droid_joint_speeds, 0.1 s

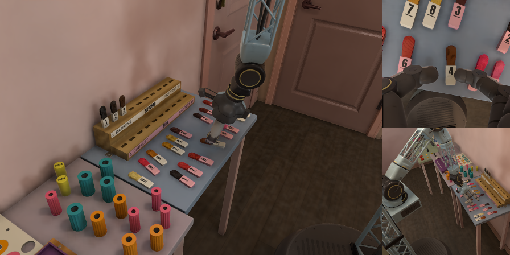R joints -5 54 -11 123 -6 -15 103, 633 -83 859, 29 -13 -95, -14 -99 9, 24, tips 0 -24 158, 30 125 157, 0 23 160, -30 124 157. Torso joints 678. Camera 582 703 1464, 13 -79 -60, -98 -19 5

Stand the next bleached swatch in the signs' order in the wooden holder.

[0.50, 0.10, 0.42, -0.47, -0.22, 1.04, -0.12, 0.85, 0.000, 0.000, 0.000, 0.000, 0.000, 0.000, 0.000, 0.000, 0.000, 0.000, 0.000, 0.000, 0.000]
